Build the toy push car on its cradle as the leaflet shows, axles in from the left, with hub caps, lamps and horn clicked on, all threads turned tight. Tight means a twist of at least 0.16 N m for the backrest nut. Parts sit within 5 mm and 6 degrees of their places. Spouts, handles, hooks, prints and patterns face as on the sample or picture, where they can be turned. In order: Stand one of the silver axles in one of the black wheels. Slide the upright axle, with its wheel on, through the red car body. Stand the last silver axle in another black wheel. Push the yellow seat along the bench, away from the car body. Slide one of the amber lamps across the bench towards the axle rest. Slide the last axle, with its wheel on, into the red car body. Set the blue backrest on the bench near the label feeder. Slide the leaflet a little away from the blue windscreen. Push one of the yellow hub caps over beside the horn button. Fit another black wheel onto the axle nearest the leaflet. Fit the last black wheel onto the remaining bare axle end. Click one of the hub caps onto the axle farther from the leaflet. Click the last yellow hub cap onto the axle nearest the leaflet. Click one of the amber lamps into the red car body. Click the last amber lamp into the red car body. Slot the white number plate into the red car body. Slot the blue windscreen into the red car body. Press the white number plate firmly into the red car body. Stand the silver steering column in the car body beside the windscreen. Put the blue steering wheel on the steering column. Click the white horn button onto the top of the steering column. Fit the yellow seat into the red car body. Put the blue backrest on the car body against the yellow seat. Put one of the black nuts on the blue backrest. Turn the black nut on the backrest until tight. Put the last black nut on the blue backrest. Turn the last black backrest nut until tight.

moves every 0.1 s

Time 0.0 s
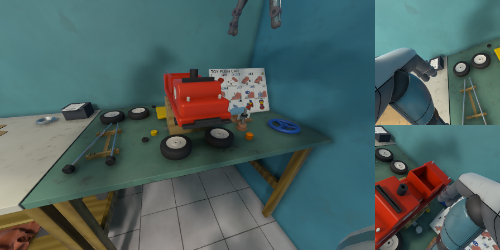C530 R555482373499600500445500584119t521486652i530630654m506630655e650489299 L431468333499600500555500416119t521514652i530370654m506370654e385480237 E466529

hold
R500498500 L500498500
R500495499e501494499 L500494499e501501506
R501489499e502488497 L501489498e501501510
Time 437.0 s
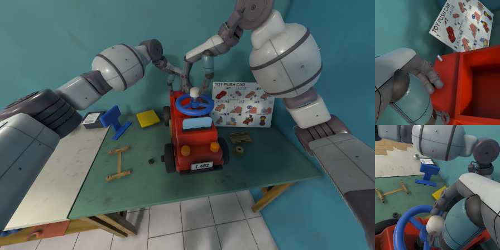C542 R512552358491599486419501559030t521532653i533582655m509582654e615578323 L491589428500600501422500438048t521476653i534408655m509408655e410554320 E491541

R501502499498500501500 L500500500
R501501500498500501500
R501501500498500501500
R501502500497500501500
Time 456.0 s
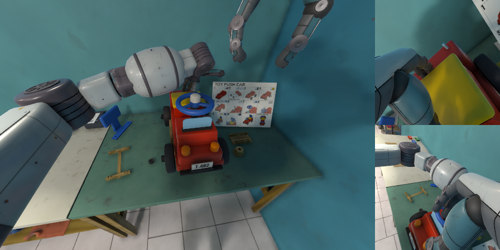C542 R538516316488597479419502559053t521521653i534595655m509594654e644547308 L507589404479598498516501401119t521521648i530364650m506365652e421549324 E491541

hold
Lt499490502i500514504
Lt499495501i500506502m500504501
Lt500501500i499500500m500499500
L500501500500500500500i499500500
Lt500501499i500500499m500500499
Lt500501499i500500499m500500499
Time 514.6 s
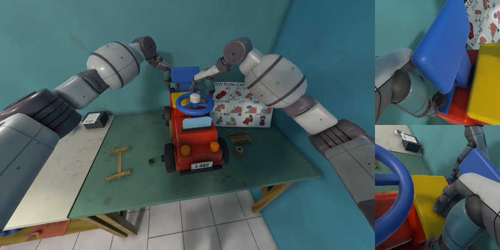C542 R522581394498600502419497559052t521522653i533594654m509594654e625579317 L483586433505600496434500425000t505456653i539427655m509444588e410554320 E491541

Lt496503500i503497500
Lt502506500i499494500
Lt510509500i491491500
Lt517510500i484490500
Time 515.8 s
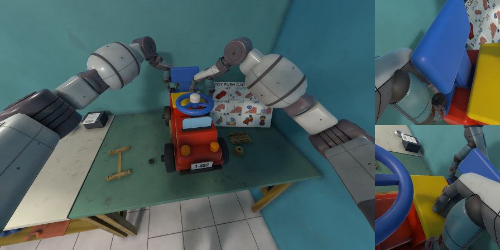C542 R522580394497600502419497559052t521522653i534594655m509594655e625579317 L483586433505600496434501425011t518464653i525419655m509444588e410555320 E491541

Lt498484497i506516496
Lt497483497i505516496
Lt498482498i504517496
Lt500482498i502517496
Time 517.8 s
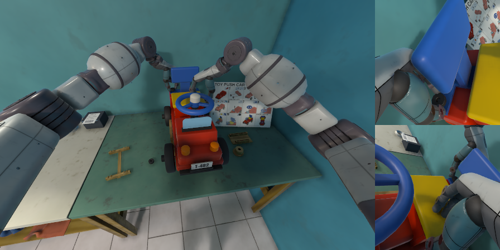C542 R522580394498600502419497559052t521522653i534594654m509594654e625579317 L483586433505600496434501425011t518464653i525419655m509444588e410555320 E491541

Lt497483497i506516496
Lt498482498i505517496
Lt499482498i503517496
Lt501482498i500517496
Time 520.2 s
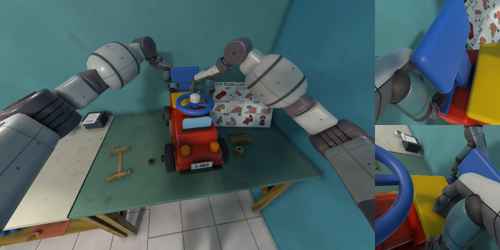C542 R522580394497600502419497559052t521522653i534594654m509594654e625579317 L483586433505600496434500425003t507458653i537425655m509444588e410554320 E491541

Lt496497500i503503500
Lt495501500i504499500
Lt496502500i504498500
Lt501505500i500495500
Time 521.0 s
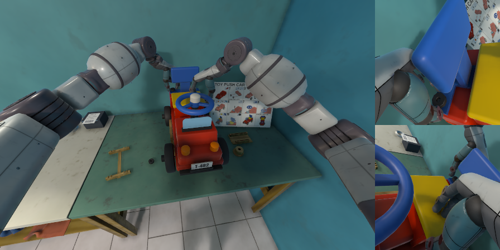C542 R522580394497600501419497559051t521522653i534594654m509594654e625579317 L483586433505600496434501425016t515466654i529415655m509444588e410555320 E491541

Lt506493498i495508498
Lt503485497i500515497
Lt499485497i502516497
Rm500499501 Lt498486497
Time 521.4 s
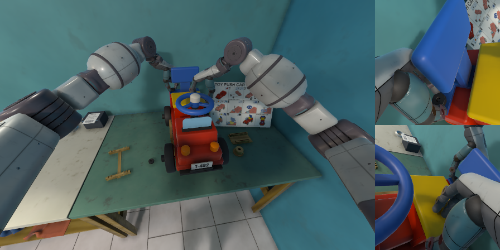C542 R522580394497600501419497559051t521522653i534594654m509594654e625579317 L483586433505600496434501425012t521464653i523419654m509444588e410555320 E491541

Li504515496
Lt497485497i504515496
Ri500501501 Lt497484497i505515496
Lt497483497i505516496
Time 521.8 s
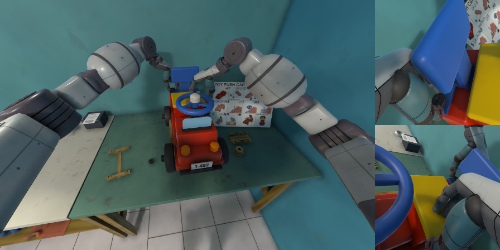C542 R522580394497600502419497559051t521522653i534594655m509594654e625579317 L483586433505600496434501425010t514463653i528420655m509444588e410555320 E491541

Lt498482498i504517496
Lt500482498i503517496
Lt502482498i501517496
Lt496496500i504504500
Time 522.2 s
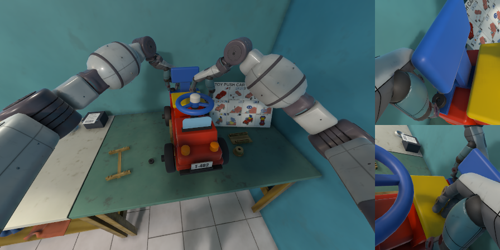C541 R522580394497600502419497559051t521522653i533594655m509594655e625579317 L483586433505600496434500425002t506457653i537425655m509444588e410554320 E491541

Lt496499500i504501500
Lt496502500i505498499
Lt498504500i502497499
Ri500502500m501499500 Lt505508500i496493500
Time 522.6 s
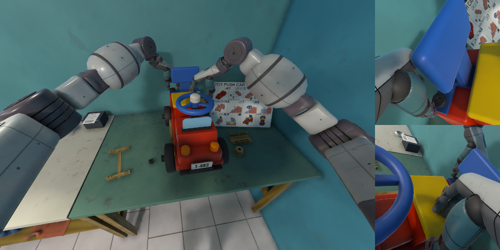C542 R522580394497600501419497559051t521522653i534593655m509594655e625579317 L483586433505600496434500425003t501458653i543425654m509444588e410554320 E491541

Lt513510500i488490500
Lt518509500i483491500
Rm500500501 Lt514505500i486496500
Lt508496499i492505499
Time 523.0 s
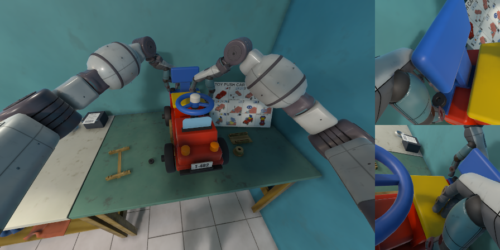C542 R522580394497600501419497559051t521522653i534594655m510593654e625579317 L483586433505600496434501425017t518467653i526415655m509444588e410555320 E491541

Lt504488498i498513498
Lt503484497i501516497
Lt499486497i502515497
Lt498486496i504515496
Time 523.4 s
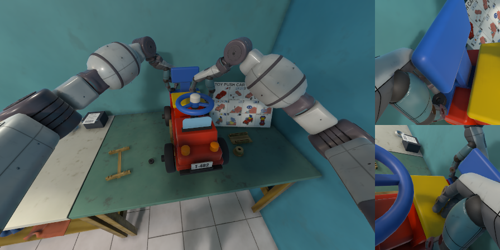C542 R522580394497600502419497559051t521522653i533594655m509593654e625579317 L483586433505600496434501425012t521464653i523419655m509444588e410555320 E491541

Rm500501501 Lt497485497i505515496
Ri501501500 Lt497484497i506515496
Lt497483497i505516496
Lt498483497i504517496
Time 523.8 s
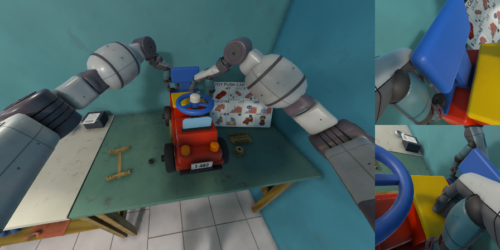C542 R522580394498600502419497559051t521522653i534594654m509594654e625579317 L483586433505600496434500425009t513462653i530420655m509444588e410555320 E491541

Rm499501501 Lt499482498i503517496
Lt501482498i501517496
Lt503483498i500516495
Lt497498500i504502500
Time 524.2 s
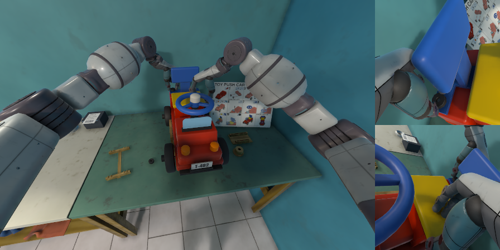C541 R522580394498600502419497559052t521522653i534595654m509594654e625579317 L483586433505600496434500425000t505456653i538426655m509444588e410554320 E491541

Lt496502500i505499499
Ri500500501 Lt496503500i503497500
Lt501506500i498494500
Lt510509500i491491500
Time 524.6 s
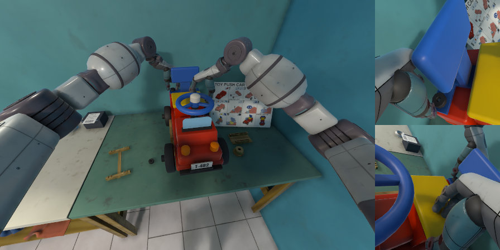C542 R522580394497600501419497559051t521522653i534594655m509594654e625579317 L483586433505600496434500425004t501458653i542424655m509444588e410555320 E491541

Lt517510500i484491500
Lt517508500i485493500
Ri499500500 Lt511501499i490501499
Rm500502501 Lt505491498i496510498
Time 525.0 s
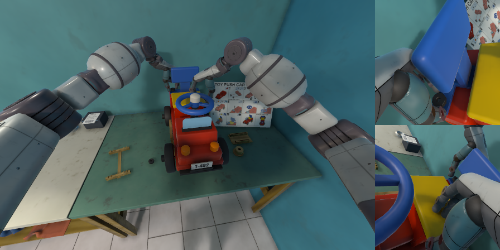C542 R522580394497600501419497559051t521522653i534594655m509594654e625579317 L483586433505600496434501425017t520467653i525415655m509444588e410555320 E491541

Lt503485497i500516497
Rm501502501 Lt499485497i502515497
Lt498486497i503515497
Lt497486497i504515496
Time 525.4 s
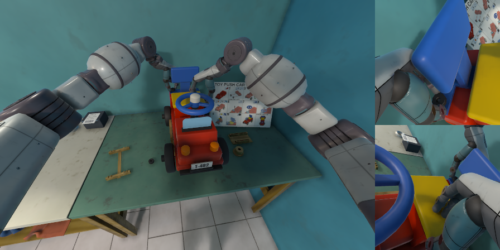C542 R522580394497600501419497559052t521522653i534594655m509594654e625579317 L483586433505600496434501425011t519463653i524419655m509444588e410555320 E491541

Lt497485497i505515496
Lt497484497i506516496
Ri499499500 Lt497483497i505516496
Lt498482498i504517496
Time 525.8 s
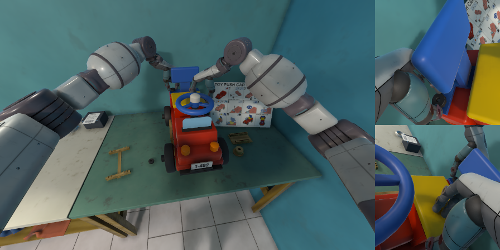C541 R522580394497600501419497559052t521522653i534594655m509594654e625579317 L483586433505600496434500425008t511461653i532421655m509444588e410554320 E491541

Lt500482498i502517496
Lt502483498i500517496
Lt497497500i504503500
Lt496501500i504500499
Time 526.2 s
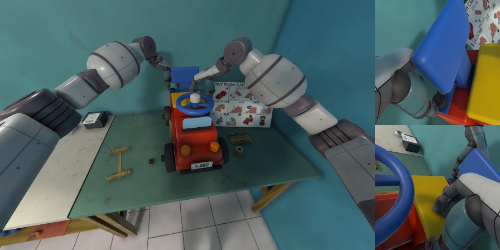C541 R522580394497600501419497559052t521522653i533594655m509594654e625579318 L483585433505600496434500425000t504455653i539427655m509444588e410554320 E491541

Ri500498500 Lt496502500i505498499
Lt499505500i501496499
Lt506508500i494492500
Lt514510500i486490500
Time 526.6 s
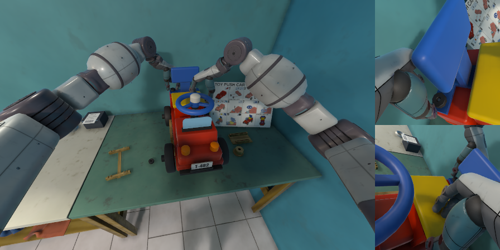C542 R522580394497600501419497559051t521522653i534594654m509593654e625579317 L483586433505600496434500425006t503460653i541423654m509444588e410555320 E491541

Lt518509500i483492500
Lt514504500i488497500
Lt508495499i494506499
Rm500503501 Lt504487498i499514498
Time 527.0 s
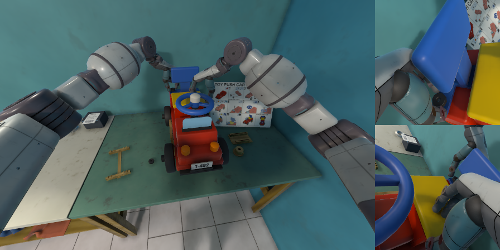C542 R522580394497600501419497559051t521522653i534594654m509593654e625579317 L483586433505600496434501425016t521466653i524416654m509444588e410555320 E491541

Lt502484497i501516497
Ri499498500 Lt498486497i502515497
Rm500503502 Lt497486497i503515497
Lt496486497i505515496
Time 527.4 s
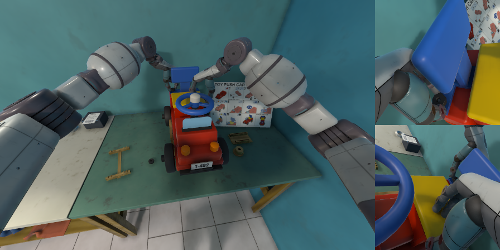C542 R522580394497600501419497559051t521522653i534594654m509594654e625579317 L483586433505600496434501425011t519463653i524419655m509444588e410554320 E491541

Lt497484497i506515496
Lt497483497i506516496
Lt498482497i505517495
Lt499482498i503517496
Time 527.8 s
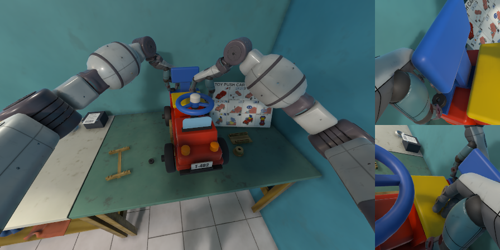C541 R522580394498600502419497559051t521522653i533594655m509594654e625579317 L483586433505600496434501425006t510460653i533422655m509444588e410554320 E491541

Lt501483498i501517496
Lt503484498i498516496
Lt496499500i503501500
Lt495502500i504498500
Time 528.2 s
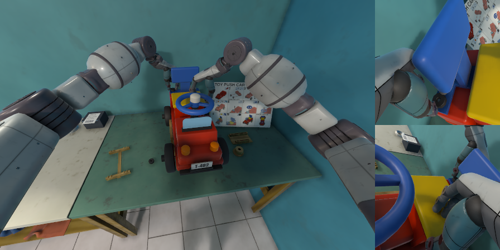C541 R522580394498600502419497559051t521522653i533594655m509594654e625579318 L483585433505600496434500425000t504455653i539428655m509444588e410554320 E491541

Lt497504500i503496500
Lt503508500i497493500
Rm500504501 Lt512510500i490490500
Lt518510500i484491500
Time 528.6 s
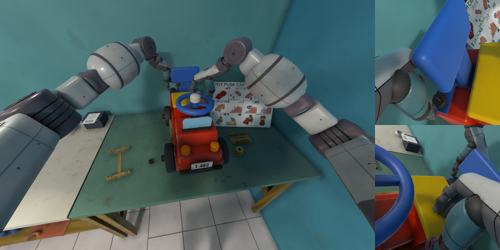C542 R522580394498600502419497559051t521522653i533594654m509593654e625579317 L483586433505600496434500425009t505462653i538420655m509444588e410555320 E491541

Lt516506500i486495500
Lt510498499i491503499
Ri500497501 Lt504489498i497511498
Lt502484497i500516497
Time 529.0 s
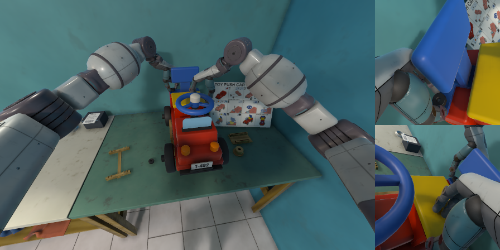C542 R522580394497600501419497559052t521522653i533594655m509594654e625579317 L483586433505600496434501425013t521464653i524418654m509444588e410555320 E491541

Rm501504502 Lt499486497i502515496
Lt498487497i503515496
Lt497486497i505515496
Ri499497499m500502501 Lt497485497i506515496
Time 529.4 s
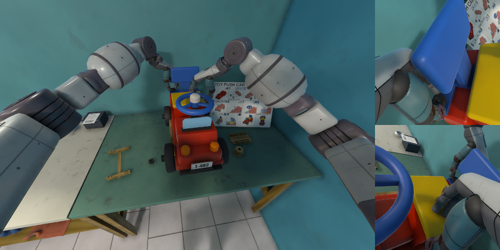C542 R522580394497600501419497559052t521522653i534594655m509595655e625579317 L483586433505600496434501425011t518463653i525419655m509444588e410554320 E491541

Lt497484497i506516496
Lt497483498i505516496
Rm500502501 Lt498482498i503517496
Ri500498500 Lt500482498i502517496
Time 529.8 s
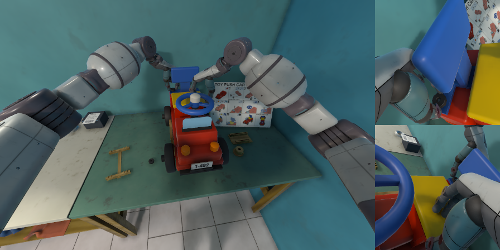C541 R522580394497600502419497559052t521522653i534593655m509595655e625579317 L483586433505600496434500425005t509459653i535423655m509444588e410554320 E491541

Rm500501501 Lt502483498i499517496
Lt496498500i503503500
Lt495501500i504499500
Lt496503500i504497499
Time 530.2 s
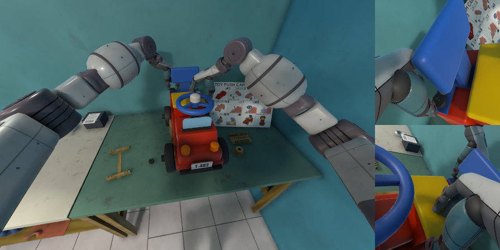C541 R522580394497600502419497559052t521522653i534593655m509595655e625579318 L483585433505600496434500425000t502456653i540427655m509444588e410554320 E491541

Lt501505500i500494499
Lt509509500i493491500
Ri500499500m500501501 Lt516511500i486490500
Lt517509499i484493500
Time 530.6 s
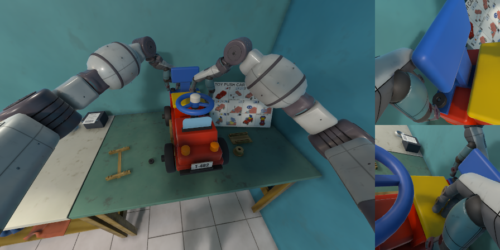C542 R522580394497600502419497559051t521522653i534593655m509594654e625579317 L483586433505600496434500425012t509464654i535418655m509444588e410554320 E491541

Lt512502499i489499499
Rm500500501 Lt507493499i495508499
Lt503485498i499515498
Lt499485497i501516497
